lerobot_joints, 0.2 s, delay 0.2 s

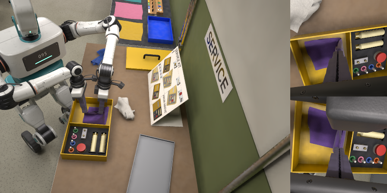R joints 106 11 -92 95 -89 92 -138, 462 0 102, 25 -6 -97, 64 -74 21, 2. L joints 120 21 -118 83 -56 66 94, 527 57 103, 8 -22 -97, 67 -71 21, 2. Torso joints 239. Base. Camera 1078 -420 1131, -34 54 -77, 75 65 13
{"right_j1.pos": 105.9, "right_j2.pos": 11.1, "right_j3.pos": -91.9, "right_j4.pos": 95.1, "right_j5.pos": -89.0, "right_j6.pos": 91.6, "right_j7.pos": -137.9, "right_grip.pos": 1, "left_j1.pos": 119.6, "left_j2.pos": 21.3, "left_j3.pos": -117.6, "left_j4.pos": 83.3, "left_j5.pos": -56.1, "left_j6.pos": 66.5, "left_j7.pos": 93.9, "left_grip.pos": 2, "t1.pos": 239.1, "forward.pos": 0.0, "left.pos": 0.0, "turn_left.pos": 0.0}

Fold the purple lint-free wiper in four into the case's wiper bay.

{"right_j1.pos": 106.4, "right_j2.pos": 2.9, "right_j3.pos": -95.5, "right_j4.pos": 94.4, "right_j5.pos": -92.9, "right_j6.pos": 93.1, "right_j7.pos": -130.7, "right_grip.pos": 0, "left_j1.pos": 120.5, "left_j2.pos": 31.9, "left_j3.pos": -120.0, "left_j4.pos": 96.4, "left_j5.pos": -62.0, "left_j6.pos": 56.1, "left_j7.pos": 96.2, "left_grip.pos": 0, "t1.pos": 239.1, "forward.pos": 0.0, "left.pos": 0.0, "turn_left.pos": 0.0}
